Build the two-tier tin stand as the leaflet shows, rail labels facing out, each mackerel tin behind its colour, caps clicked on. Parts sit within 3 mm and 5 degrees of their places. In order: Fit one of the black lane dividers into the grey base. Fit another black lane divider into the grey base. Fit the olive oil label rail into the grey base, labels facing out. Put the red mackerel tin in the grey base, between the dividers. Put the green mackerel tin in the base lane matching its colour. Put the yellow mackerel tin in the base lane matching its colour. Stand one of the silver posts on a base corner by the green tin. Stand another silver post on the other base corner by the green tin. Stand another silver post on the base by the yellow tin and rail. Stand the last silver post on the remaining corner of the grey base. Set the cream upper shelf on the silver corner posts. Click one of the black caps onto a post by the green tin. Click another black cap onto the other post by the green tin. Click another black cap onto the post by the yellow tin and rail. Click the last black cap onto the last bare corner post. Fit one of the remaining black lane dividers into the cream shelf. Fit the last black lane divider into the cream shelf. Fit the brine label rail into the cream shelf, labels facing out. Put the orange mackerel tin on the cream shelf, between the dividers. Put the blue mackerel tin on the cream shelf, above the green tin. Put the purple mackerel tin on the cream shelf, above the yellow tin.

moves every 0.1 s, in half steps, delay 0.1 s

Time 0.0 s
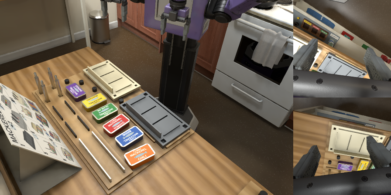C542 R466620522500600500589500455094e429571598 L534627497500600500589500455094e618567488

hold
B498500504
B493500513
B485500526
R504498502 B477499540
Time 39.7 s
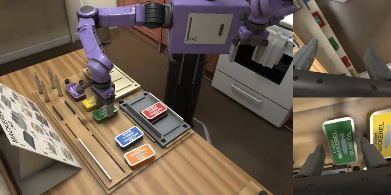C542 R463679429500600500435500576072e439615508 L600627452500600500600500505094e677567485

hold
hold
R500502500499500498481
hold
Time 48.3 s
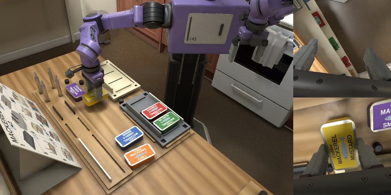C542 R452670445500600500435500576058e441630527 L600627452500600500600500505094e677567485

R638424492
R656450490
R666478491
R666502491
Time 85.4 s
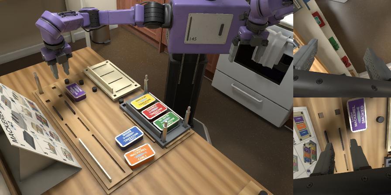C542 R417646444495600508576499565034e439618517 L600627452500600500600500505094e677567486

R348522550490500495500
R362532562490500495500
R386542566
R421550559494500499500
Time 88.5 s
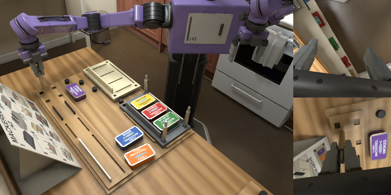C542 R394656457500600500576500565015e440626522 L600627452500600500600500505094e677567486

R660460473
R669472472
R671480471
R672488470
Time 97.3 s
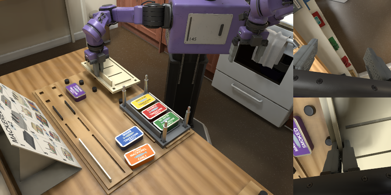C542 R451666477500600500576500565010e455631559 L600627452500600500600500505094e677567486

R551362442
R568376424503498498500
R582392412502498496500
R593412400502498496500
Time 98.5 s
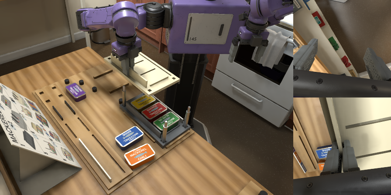C542 R490634432504600504576494565010e442611496 L600627452500600500600500505094e677566486

R580572410501500497500e549528408 Le500500500
R557576436501500497500
R533568463
R515544483
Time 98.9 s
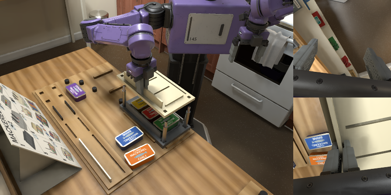C542 R502644418505600505576493565010e449614479 L600627452500600500600500505094e677567486

R504522495
hold
hold
hold
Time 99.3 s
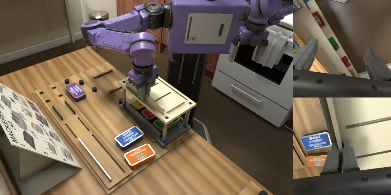C542 R503649417505600505576493565010e450617477 L600627452500600500600500505094e677566486

hold
R498500501502500496500
R496502500
R498506501
R498508501502500496500
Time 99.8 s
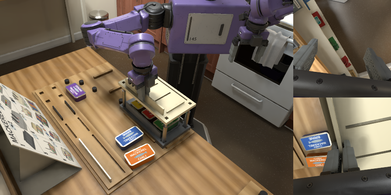C542 R503649416506600505576492565010e450617478 L600627452500600500600500505094e677567486

R501508502
R500508500
R500506500
R501508502
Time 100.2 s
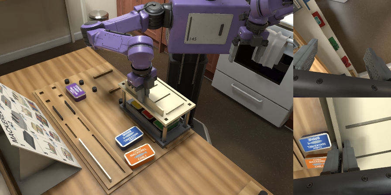C542 R502651416507600506576491565010e450618478 L600627452500600500600500505094e677567486

R501508502
R501510502
R501512502
R501514502
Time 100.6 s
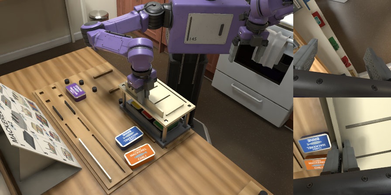C542 R502653416507600506576491565010e450618478 L600627452500600500600500505094e677567486

R501514502
R501512502
R500510500
R501510502
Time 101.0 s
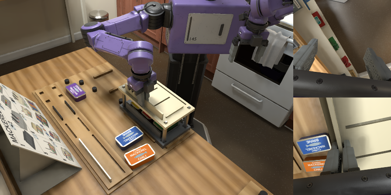C542 R503656416507600506576491565010e449619479 L600627452500600500600500505094e677567486

R501508502
R501506502
hold
hold
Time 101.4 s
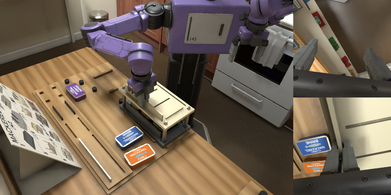C542 R503657417507600506576491565010e449619479 L600627452500600500600500505094e677566486

hold
R500498500
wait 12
R500500500500500500512
hold
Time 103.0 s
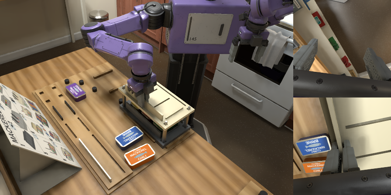C542 R502657416507600506576491565010e449619479 L600627452500600500600500505094e677567486

hold
hold
R500494500
R501480502
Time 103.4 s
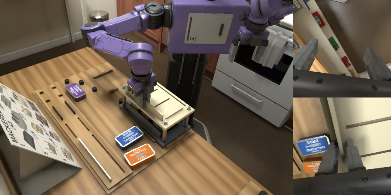C542 R502657416507600506576491565022e449619479 L600627452500600500600500505094e677566486

R499460503
R497440507
R485428521494500499500
R464426548486500492500
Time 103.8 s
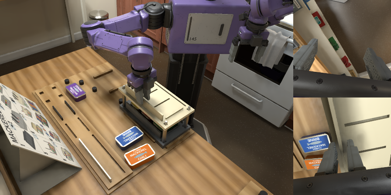C542 R502651417507600506576491565022e449617479 L600627452500600500600500505094e677567486

R440438578478500488500
R419462605471502483500
R409494618467502481508
R410530620465502482500
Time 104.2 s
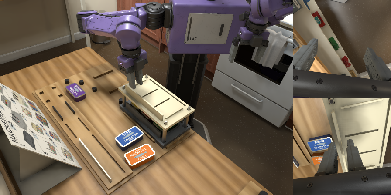C542 R493642428513599493576494565022e442612494 L600627452500600500600500505094e677567486

R419566609467502485500e510456758
R434602591474500488500e532474714
R451628566480500491500e537490654
R469646541e525500586
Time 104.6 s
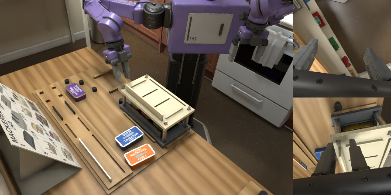C542 R481652445521595477576499565030e441606534 L600627452500600500600500505094e677567486

R483644522493500497500e512504535
R495620510
R499584506
R501546502
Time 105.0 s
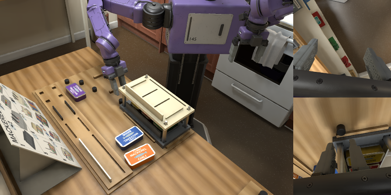C542 R478674449523593473576500565030e444606544 L600627452500600500600500505094e677567486

hold
hold
R500502500
hold
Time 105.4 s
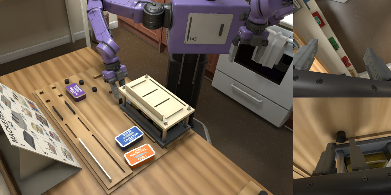C542 R478678449523593473576500565030e443606543 L600627452500600500600500505094e677567486

hold
R500514500
R498526501
R498538501
R498538501499500498500
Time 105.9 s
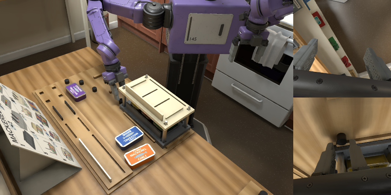C542 R478680449523594473576500565030e443607542 L600627452500600500600500505094e677567486

R500528500
hold
R501506502
R501502502500500500470
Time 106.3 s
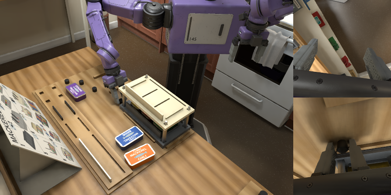C542 R478684449524593473576500565030e443607541 L600627452500600500600500505094e677567486

hold
R500500500
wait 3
R500480500
R500456500
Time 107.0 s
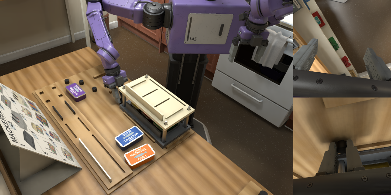C542 R478684449524593473576500565021e443607541 L600627452500600500600500505094e677567486

R500420500
R500392500
R501368502
R503358498
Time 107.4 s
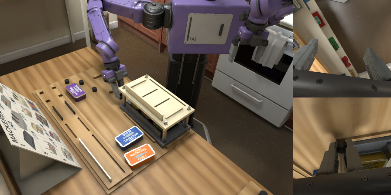C542 R478675449524593472576500565021e444606544 L600627452500600500600500505094e677567486

R513366494
R529380486500496500500
R561400469500492500500
R590418451500490500500
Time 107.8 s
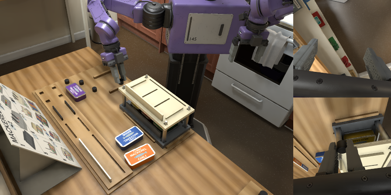C542 R479654449523593473576500565021e444606545 L600627452500600500600500505094e677567486

R618436436500488500500
R633452429500486500500
R642468426499484498500
R644478425499484498500
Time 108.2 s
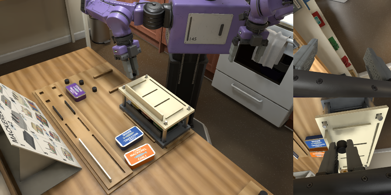C542 R495642440524594475572500569021e439607525 L600627452500600500600500505094e677567486

R646488423499484498500
R646496423499484498500
R646506423499484498500e570536329
R644518425497484499500e584536344
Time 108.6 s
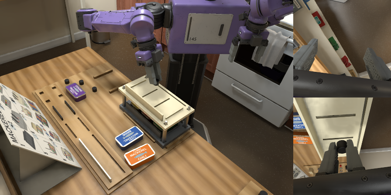C542 R517640428527593477566500576021e442613494 L600627452500600500600500505094e677567486

R637534429497486499500e587538368
R623550437497488499500e586538392
R592556455500490500500e566536428
R559556470
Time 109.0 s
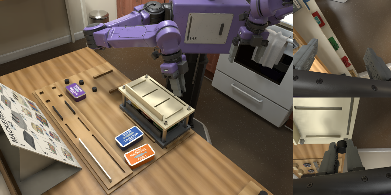C542 R538644416529593479559500581021e455618471 L600627452500600500600500505094e677566486

R528540485
hold
hold
R500504500
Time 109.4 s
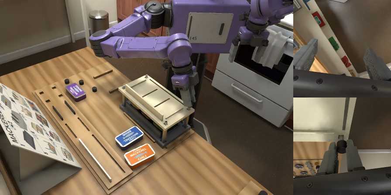C542 R545651412529593480557499582021e461622466 L600627452500600500600500505094e677566485

hold
hold
hold
R498502501497500499500
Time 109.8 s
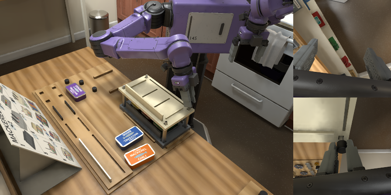C542 R546651412530593480557500582021e461622466 L600627452500600500600500505094e677566485

R498506501
R501508502
R501510502
R500512500
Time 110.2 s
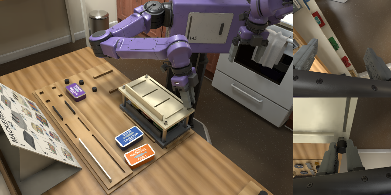C542 R545652412530593479557500582021e460622466 L600627452500600500600500505094e677566485

R500514500
R500514500
R500512500
R500510500
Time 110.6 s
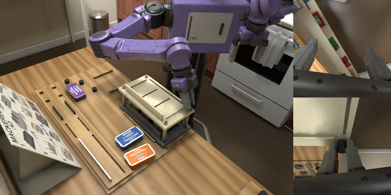C542 R546654412530593479557500582021e460623467 L600627452500600500600500505094e677566485

hold
hold
hold
R500510500
R500518500
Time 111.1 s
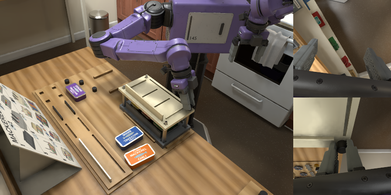C542 R546655412530593479557500582021e460623467 L600627452500600500600500505094e677566485

R500524500
R498530501
hold
R499528498
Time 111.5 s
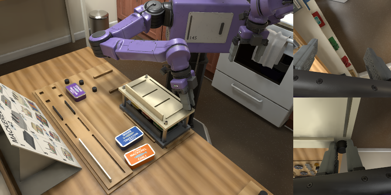C542 R546655413531592477557501582021e459624467 L600627453500600500600500505094e677566485

hold
hold
R501512497
R501500497e506500491
R501496497e506498491
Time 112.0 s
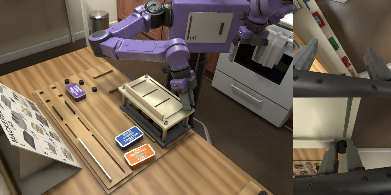C542 R545655413531592477557501582021e459624468 L600627453500600500600500505094e677566485

R499496498504498502511e504504495
Re503502498
R498496501500500500500
R501498502
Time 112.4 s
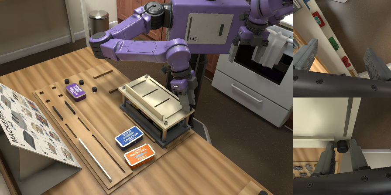C542 R545655412530593479557500582032e460624467 L600627452500600500600500505094e677566486

R500496500
R500482500
R497464502
R477442512501500502500
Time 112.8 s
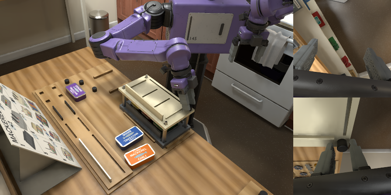C542 R545654412530593479557500582032e460624467 L600627452500600500600500505094e677566486

R452428525503500505500
R417432545505500508500e453462546
R390444562506500510500
R367464574507500512500
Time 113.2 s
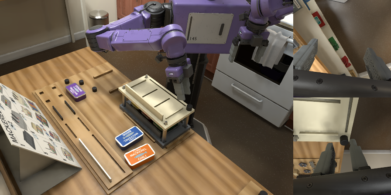C542 R538643416528594480557500582032e456618469 L600627452500600500600500505094e677566486

R357478580510500513507
R353494582511498514500
R351504583511500514500
R350514581511500514500
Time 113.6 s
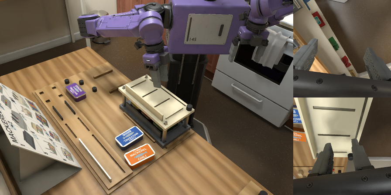C542 R516640429522596484557501582039e445613487 L600627452500600500600500505094e677567486

R350522581511500514500e467474662
R353530582511500514500e480470661
R353536582511500514500
R355544581511500514500
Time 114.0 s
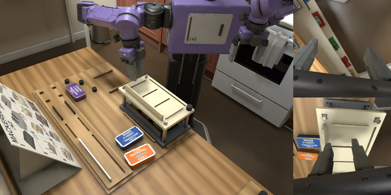C542 R493643441515598489557500582039e439610511 L600627452500600500600500505094e677567486

R357550580511500514500
R360558578508500514500
R362566577508500514500
R367578574508500514500
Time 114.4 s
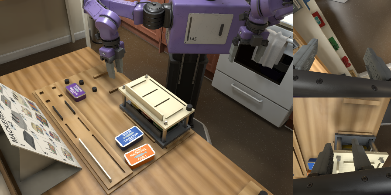C542 R471651453508599494557500582039e441606534 L600627452500600500600500505094e677567486

R374590569508500514500
R390604562509500511500
R410612552508500509500
R437602535
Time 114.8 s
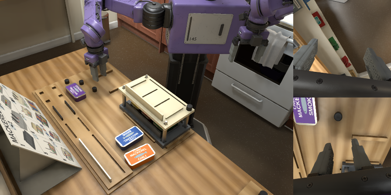C542 R452665464503600498557500582039e446607548 L600627452500600500600500505094e677567486

R463584521
R483554511500498504500
hold
hold
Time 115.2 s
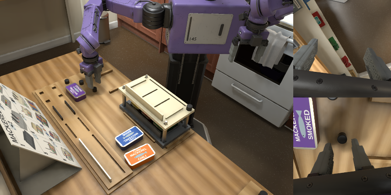C542 R446677468501600500557500582039e447609550 L600627452500600500600500505094e677567486

hold
hold
hold
R500514500
R500528500
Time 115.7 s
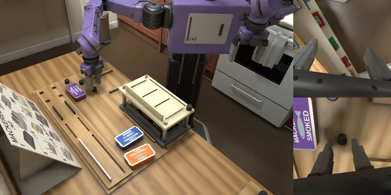C542 R446678468500600500557500582039e447609551 L600627452500600500600500505094e677567486

R501538502499502498500
R500538500
R498528501
R500516500500500500500
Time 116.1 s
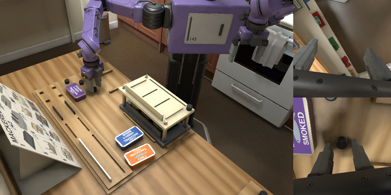C542 R446683468500600500557500582039e446610550 L600627452500600500600500505094e677567486

hold
R501502502500500500462
R501500502
hold
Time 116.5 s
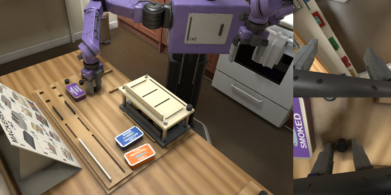C542 R446685468500600500557500582037e446610550 L600627452500600500600500505094e677567486

hold
hold
hold
R500480500
R503458498
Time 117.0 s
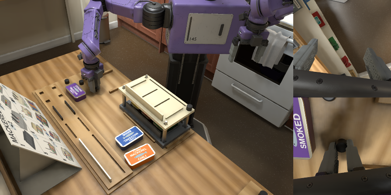C542 R446685468500600500557500582021e446610550 L600627452500600500600500505094e677567486

R515424486
R531398471500502500500
R554386447502504499500
R573388428502508499500
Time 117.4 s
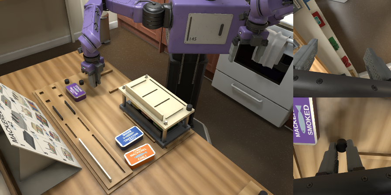C542 R448673465500600499558500582021e446608550 L600627452500600500600500505094e677567486

R588396414502508499500
R599406405500510500500
R606414401500510500500
R611420398500510500500
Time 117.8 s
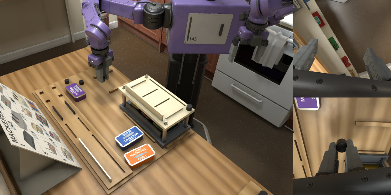C542 R461657452500600500561500579021e441606536 L600627452500600500600500505094e677567486

R614428396500510500500
R615434393499510498500
R615440390499510498500
R617446389499512498500
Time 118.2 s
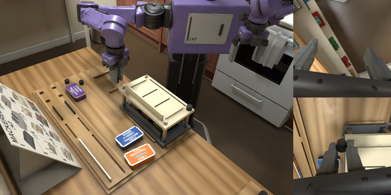C542 R478646436500600500566500575021e439610511 L600627452500600500600500505094e677567486

R619452388499512498500
R622460389498512501500
R622468386498512501500
R622478386498512501500
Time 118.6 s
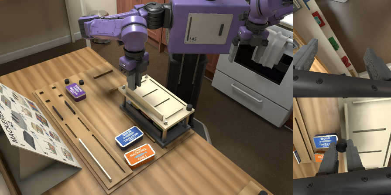C542 R496638418501600501570499571021e447613483 L600627452500600500600500505094e677567486

R621496387498512501500
R617518389497510499500
R601548404497510499500
R582572423
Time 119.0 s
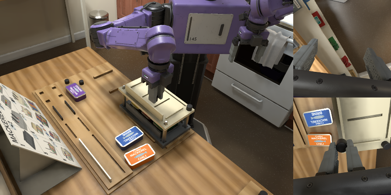C542 R515638400500600501574499567021e462610463 L600627452500600500600500505094e677567486

R552580451
R528574473e525548487
R509552488497502499500
hold
